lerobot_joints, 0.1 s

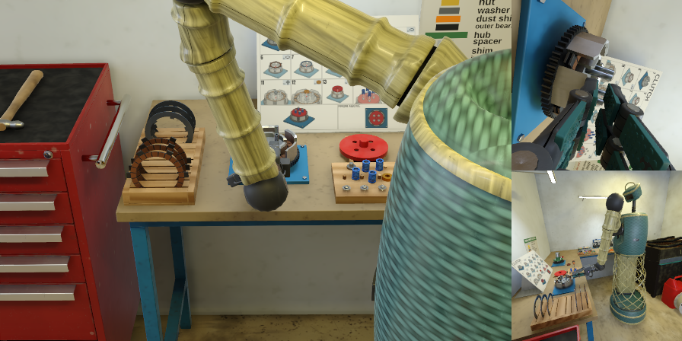R joints 114 5 -19 125 54 72 -73, 556 -602 95, 31 -93 -19, 6 -18 98, 10. Torso joints 725. Base. Camera 103 688 895, 30 -80 -53, -94 -34 -3
{"j1.pos": 114.2, "j2.pos": 4.6, "j3.pos": -18.5, "j4.pos": 124.9, "j5.pos": 54.3, "j6.pos": 71.7, "j7.pos": -73.0, "grip.pos": 9, "t1.pos": 724.7, "forward.pos": 0.0, "left.pos": 0.0, "turn_left.pos": 0.0}

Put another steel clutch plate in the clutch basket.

{"j1.pos": 115.4, "j2.pos": 4.6, "j3.pos": -18.6, "j4.pos": 125.3, "j5.pos": 53.9, "j6.pos": 70.5, "j7.pos": -73.8, "grip.pos": 9, "t1.pos": 725.2, "forward.pos": 0.0, "left.pos": 0.0, "turn_left.pos": 0.0}
